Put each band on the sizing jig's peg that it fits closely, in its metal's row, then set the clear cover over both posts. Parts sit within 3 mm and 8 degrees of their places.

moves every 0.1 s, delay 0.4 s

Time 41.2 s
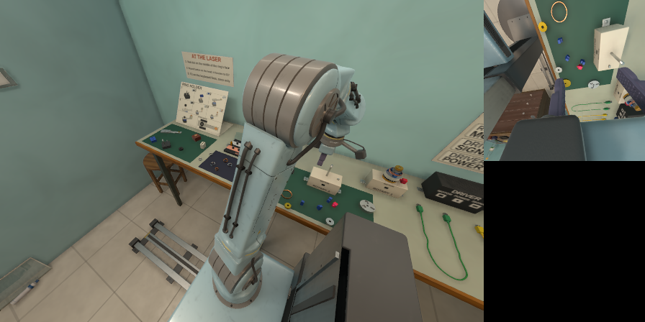C542 R569598360501600501548499588072e514520306

hold
B503500500
B512500500
B525500500
B537500500
B547499500
B554499500
B559500500
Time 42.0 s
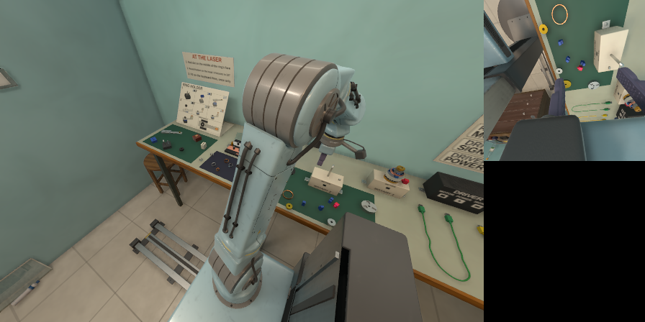C542 R569598360500600501548499588072e515520306

B563500500
B563499499
B560499499
B554500500
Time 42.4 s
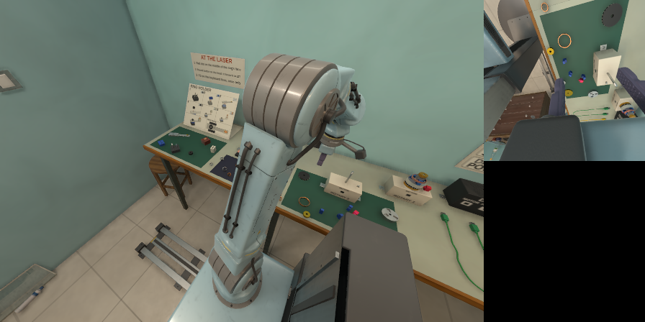C542 R569598360500600501548499588072e517520304

B549500500
B539499500
B527500500
B515500500
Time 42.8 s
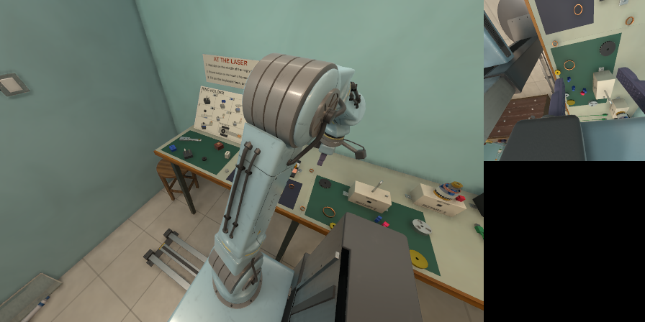C542 R569598360501600501548499588072e516520305

hold
hold
hold
hold
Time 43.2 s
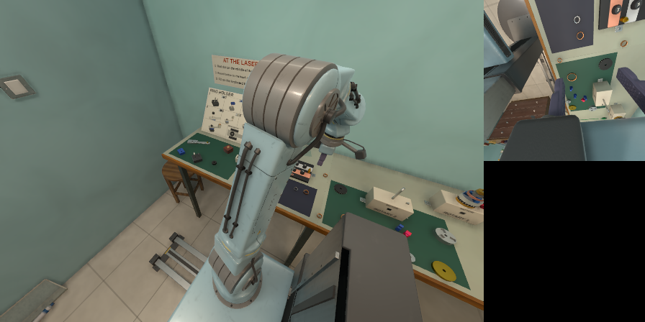C542 R569598360501600500548499588072e515520305

hold
hold
hold
R496505504500505500462
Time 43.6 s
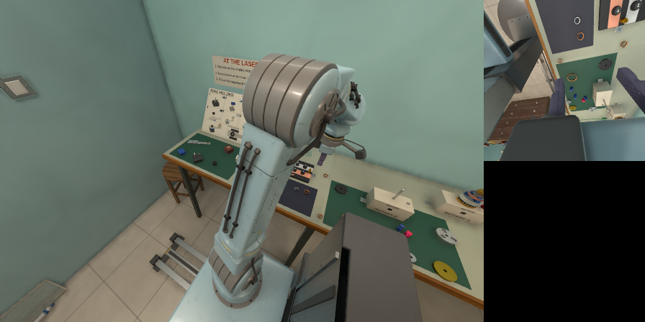C542 R569598360501600501548499588072e514520306

R491511508500510500500
R486517513500514500500
R484520515500517500500
R482520516500518500500
R482520516500518500500
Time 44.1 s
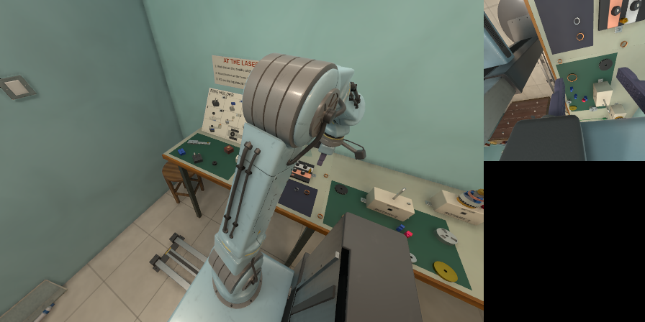C542 R569599361501600501551499586072e514520306

R483520516500518500500
R483521516500518500500
R483521517500519500500
R483521516500519500500
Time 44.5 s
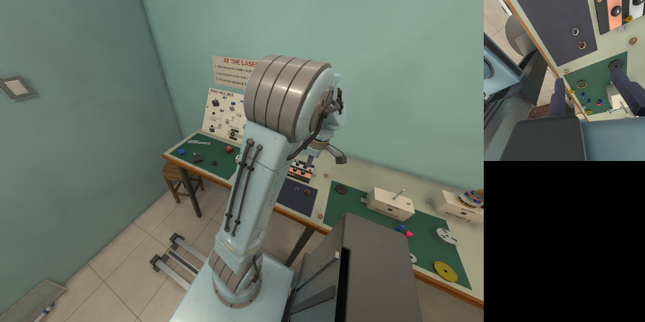C542 R562607367500600500570499572057e514521310

R483521516500519500500
R483521515500518500500
R483521515500518500500
R483521516500518500500
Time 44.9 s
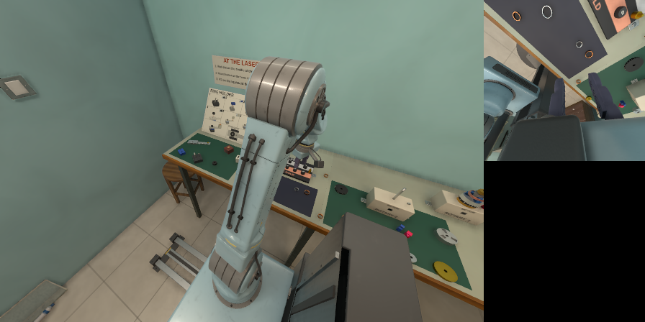C542 R555616374500600500586499550034e515523316

R483521516500518500500
R484521516500519500500
R484520516500519500500
R484521516500518500500
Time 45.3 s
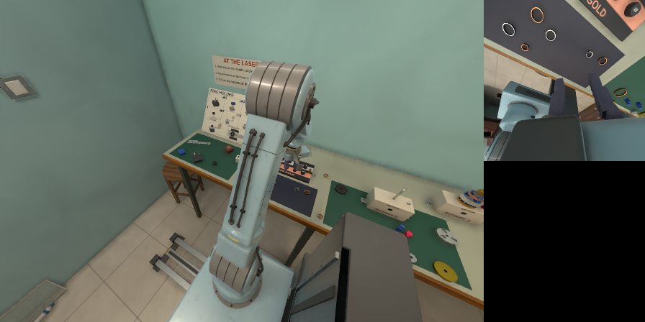C542 R547625381500600500597500525034e515525324

R484522515500518500500
R484522515500518500500
R484522515500518499500e494512521
R485522514500518499500
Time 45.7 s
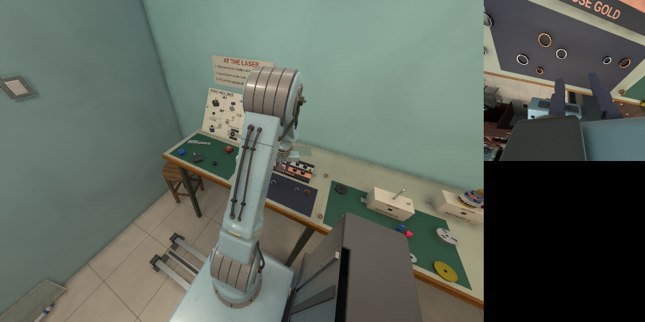C542 R540634388500600500600500497034e513529333

R487522511500517500500
R491520509500514500500
R496513505500508500500
R498506501
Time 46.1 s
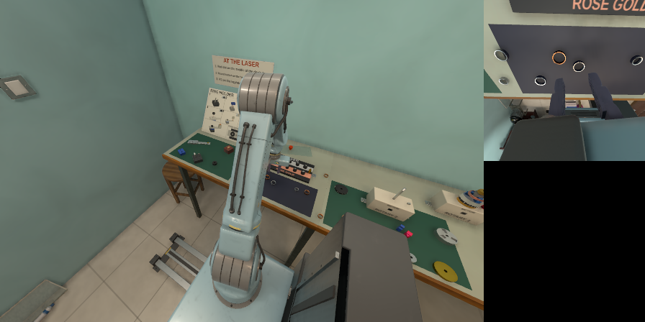C542 R533644394500600500595500470034e510534343

R500502499
hold
hold
hold
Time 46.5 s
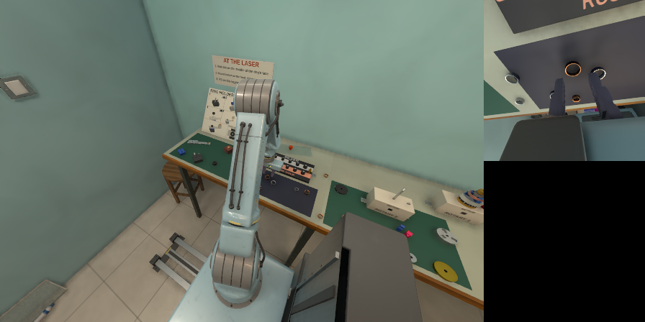C542 R529652398500600500588500452034e508539350

hold
R500505501
R500510502
R500512501
R500510500
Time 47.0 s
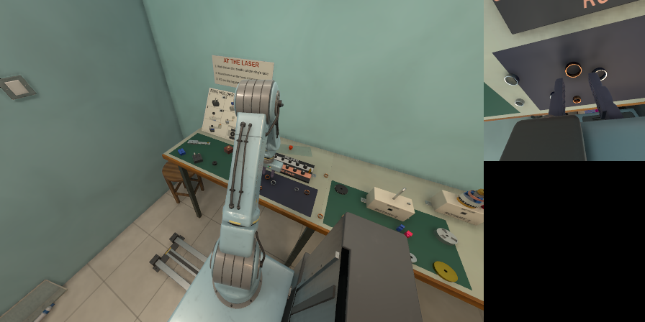C542 R529653398500600500588500452034e508539351

R500508500
R500505500
hold
R500500500
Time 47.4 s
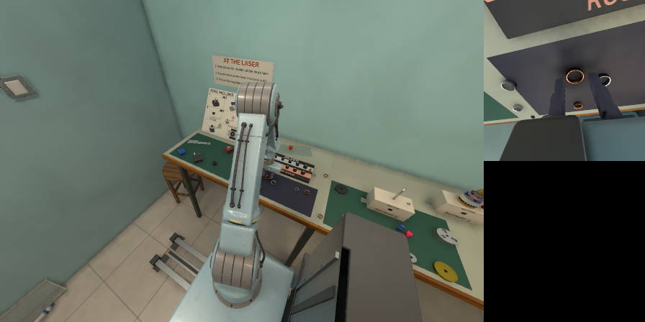C542 R529657398500600500588500452034e509541353

hold
hold
R500500500500500500466
hold
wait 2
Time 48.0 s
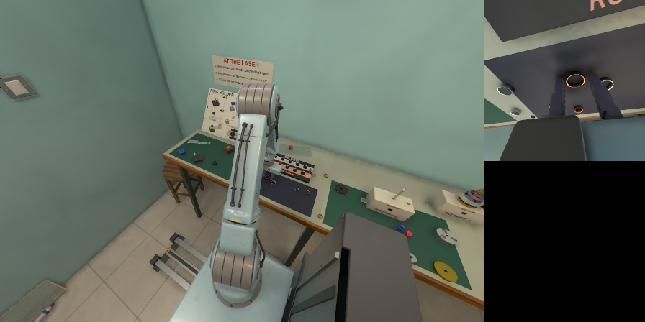C542 R529658399500600500588500452034e509542354

hold
hold
R500499500
R500491500
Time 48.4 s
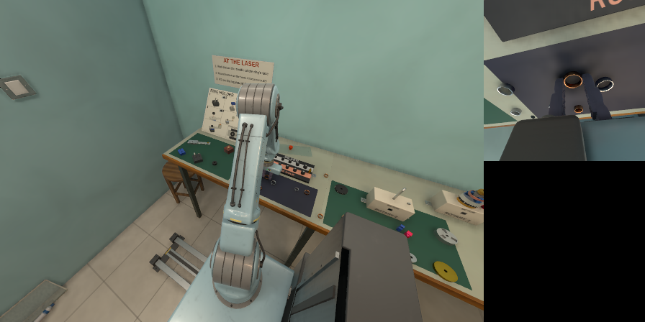C542 R529658399500600500588500452026e509542354

R502482500
R511476501
R524475503
R540481504
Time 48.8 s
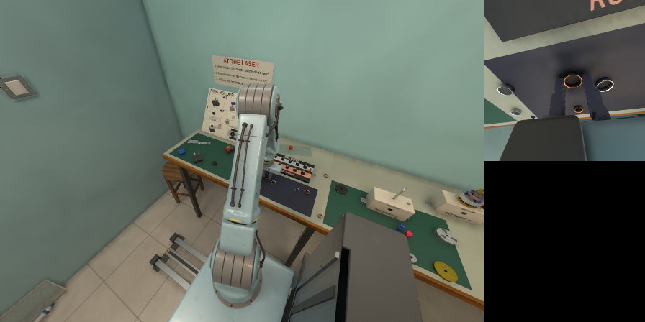C542 R529658399500600500588500452025e509542354

R551491505
R557498506
R557500506
R556501505
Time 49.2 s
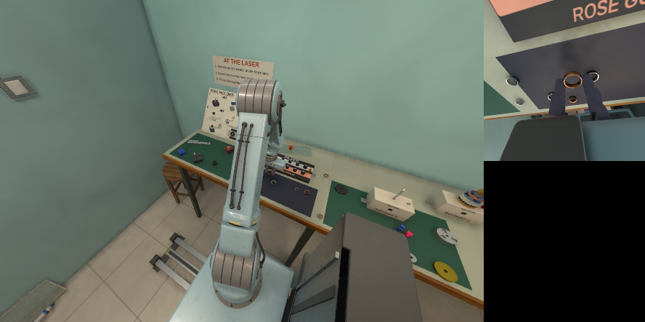C542 R534649399500600500588500452025e510538349

R555502505501501500500
R545505504
R531507503500500500500
R515507502
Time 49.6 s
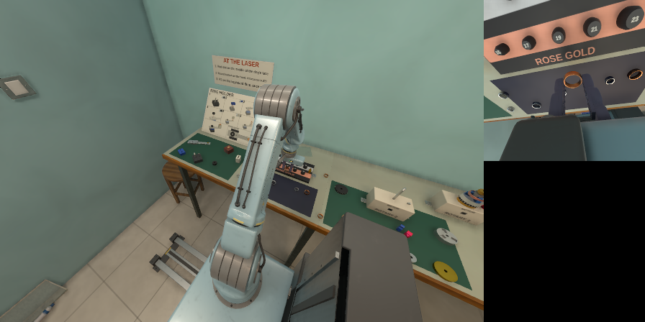C542 R557646401500600500588500452025e522542351

R504505501
hold
hold
hold
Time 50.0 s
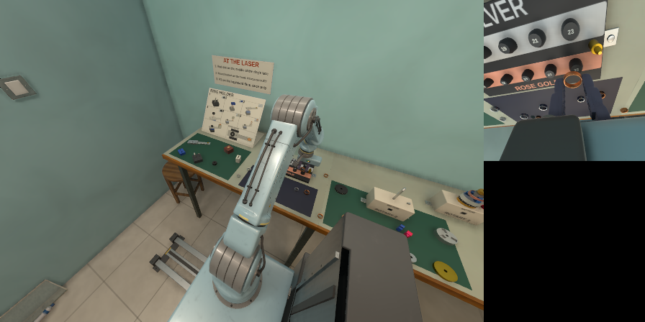C542 R576648403500600500587500451025e533550353

R500504500
R500509500
R500512500
R500511500
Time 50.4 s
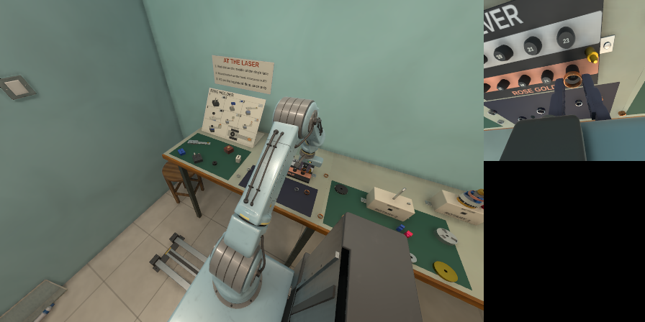C542 R577650403500600500587500451025e534551354

R500509500
R500506500
R500503500
hold
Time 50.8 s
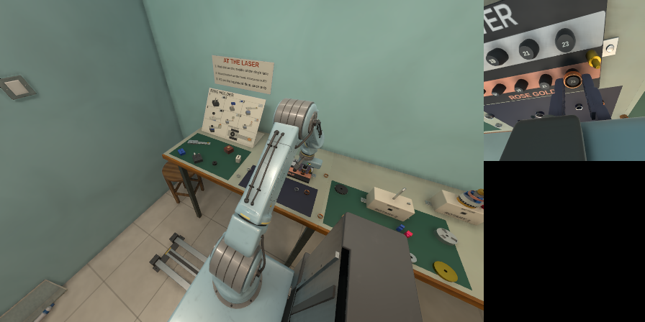C542 R577653403500600500587500451025e535552355

hold
R499501500500500500510
R499501501500500500509
R499500501
R499497500
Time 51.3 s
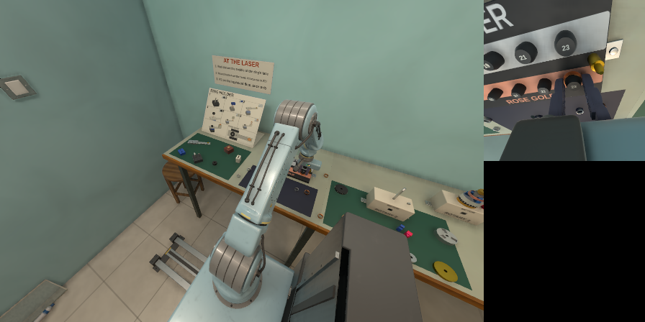C542 R577655403500600500587500451025e535553356

R499491500
R498485500
R488482498
R474483495
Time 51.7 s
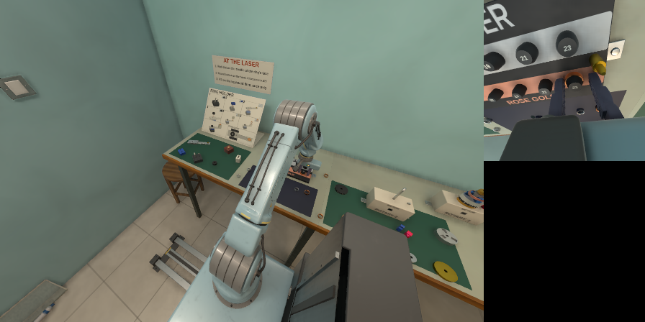C542 R577655403500600500587500451034e535553356

R460488493
R452495491
R447498490
R448499490
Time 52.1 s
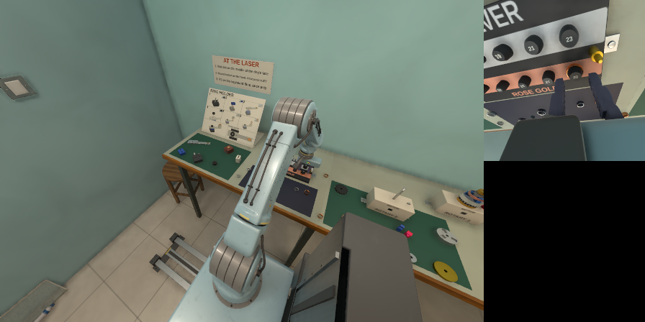C542 R574650403500600500587500451034e532550353

R447500490
R448500490
R448500491
R448500491
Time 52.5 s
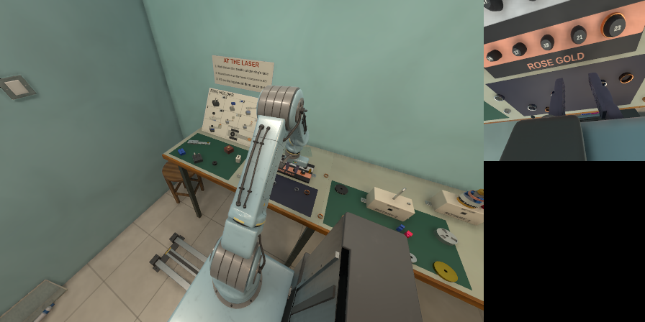C542 R555647399500600500587500451034e521541350

R449502491
R453505491e480495495
R466511493
R482514496
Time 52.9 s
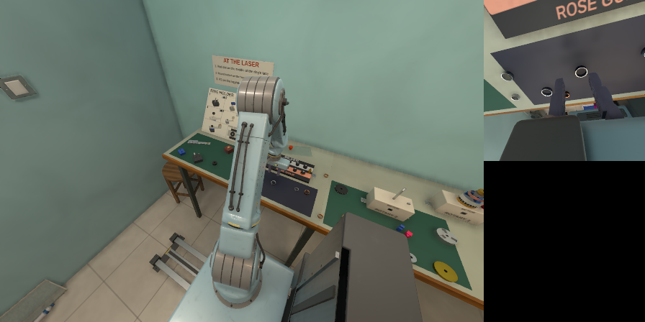C542 R532647395500600500587500451034e508535346

R492511499
R497506500
hold
hold
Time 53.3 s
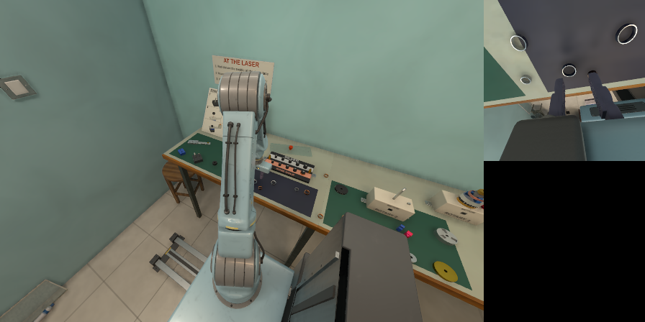C542 R513649392500600500587500451034e499533344

hold
R500506500
R500511499
R500513499
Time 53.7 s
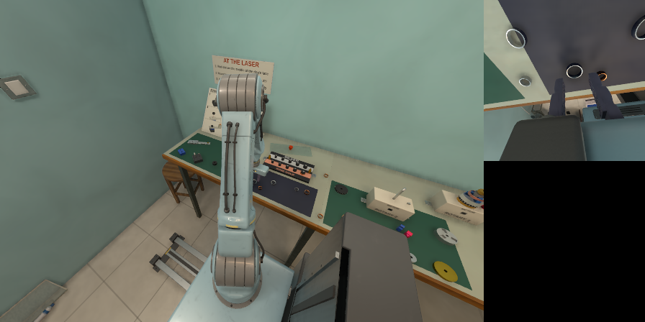C542 R511653391500600500587500451034e498535346

R500511500
R500507500
R500504500
hold
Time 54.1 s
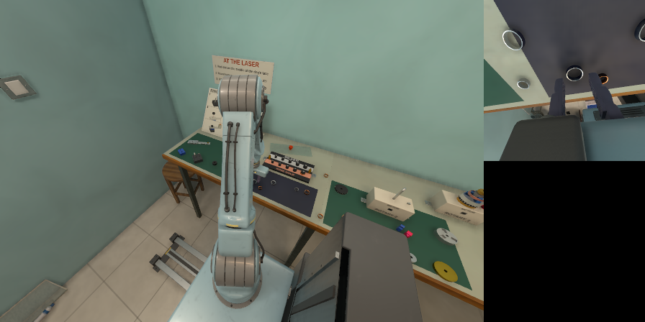C542 R511655391500600500587500451034e499536348

R500501500
hold
hold
R500500500500500500466
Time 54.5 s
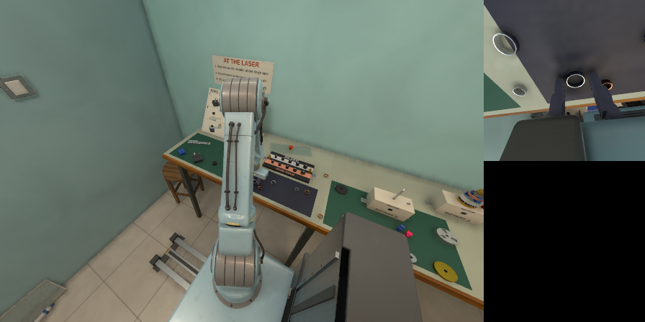C542 R511658391500600500587500451034e499538350

hold
hold
hold
hold
hold
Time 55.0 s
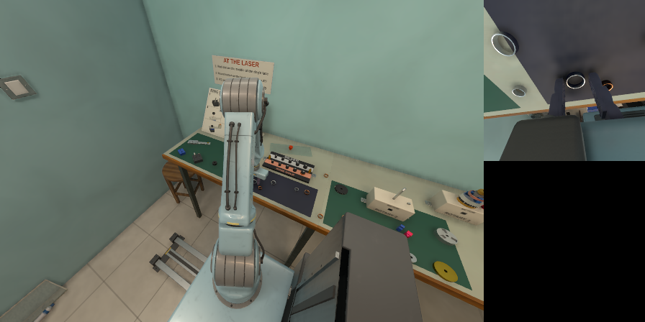C542 R511659391500600500587500451033e499538351

R500496500
R500488500
R504480501
R512474504
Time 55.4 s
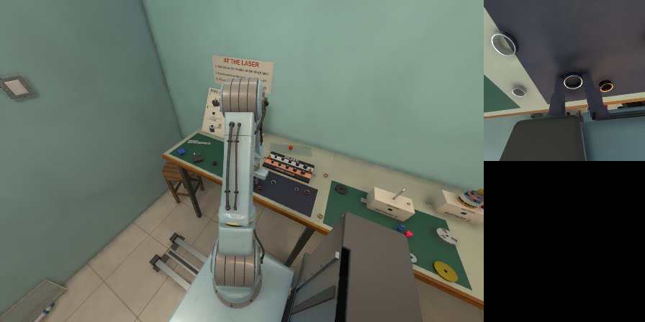C542 R511659391500600500587500451025e499538351

R524477509
R537485512
R546493515
R551497516
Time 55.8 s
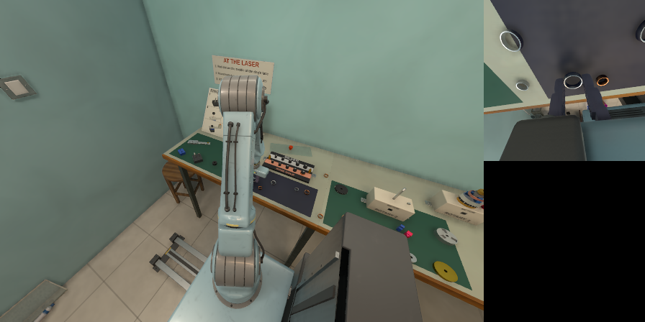C542 R512654391500600500587500451025e499535347

R550500516
R550500517
R550500517
R551501516
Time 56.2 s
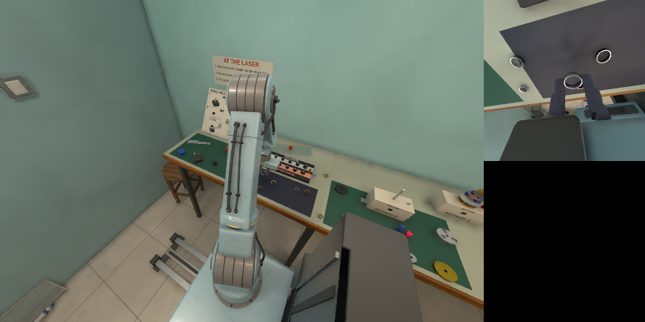C542 R526647396500600500587500451025e505535346

R551501516
R550500516
R550500516
R550502516
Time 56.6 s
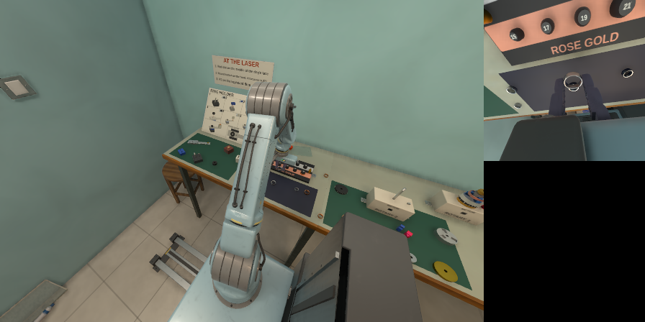C542 R548646403500600500587500451025e517541351

R542505514
R529508510
R516508505
R506506502
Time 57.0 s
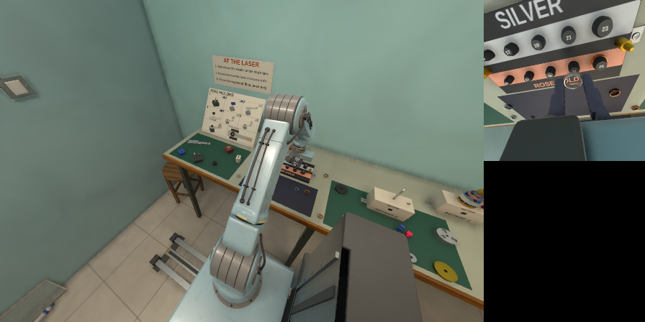C542 R570646410500600500587500451025e529550356

hold
R500501500
hold
hold
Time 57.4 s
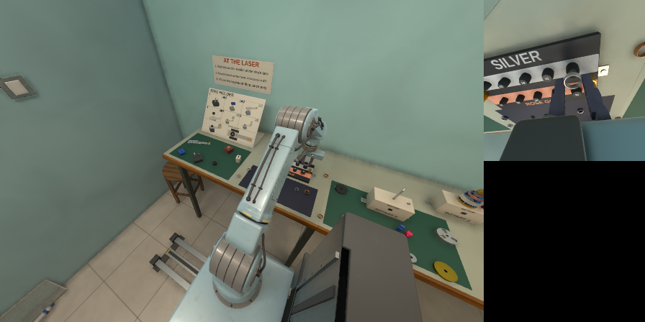C542 R583649414500600500587500451025e537559359

hold
R500504500
R500509500
R500511500
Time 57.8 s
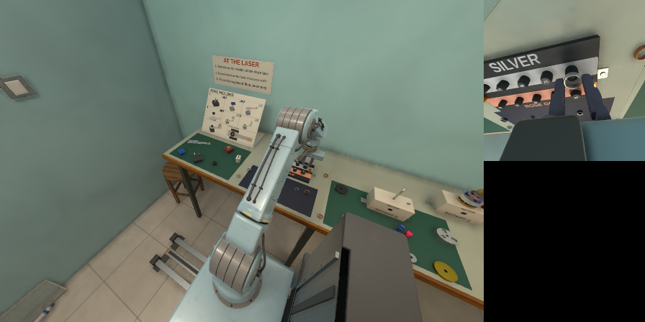C542 R584650415500600500587500451025e538560360

R500510500
R500508500
R500506500
R500503500
hold
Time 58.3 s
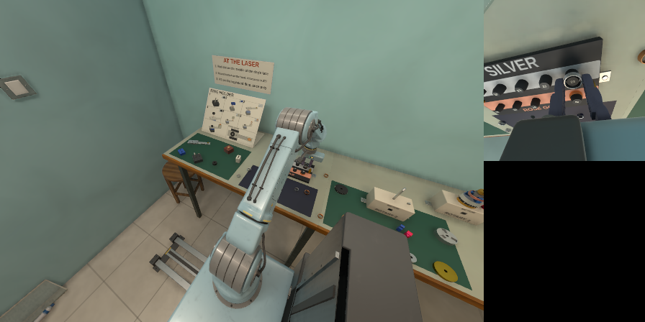C542 R584653415500600500587500451025e538561361

hold
R500501500500500500510
R499500500500500500509
R499499501
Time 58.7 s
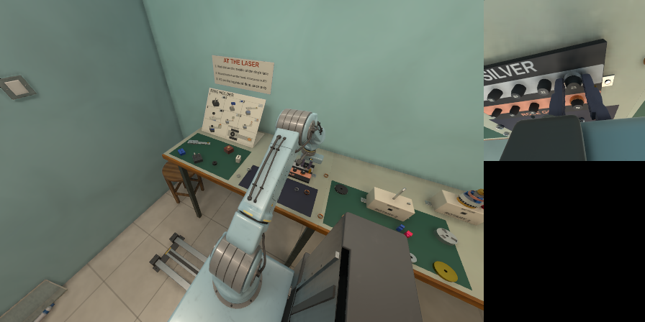C542 R584655415500600500587500451025e539562361

R499497501
R499490500
R500482499
R499478495
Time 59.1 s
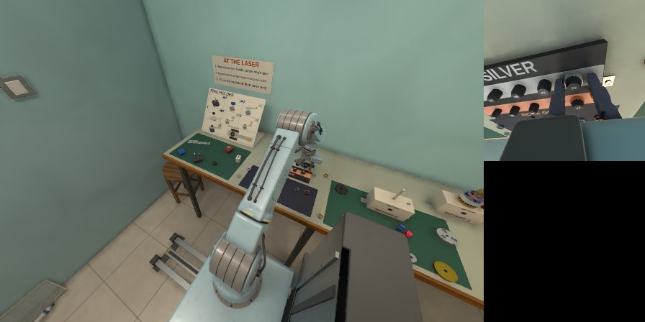C542 R583655415500600500587500451035e539562361

R497479488
R493485471
R490493455
R488497446
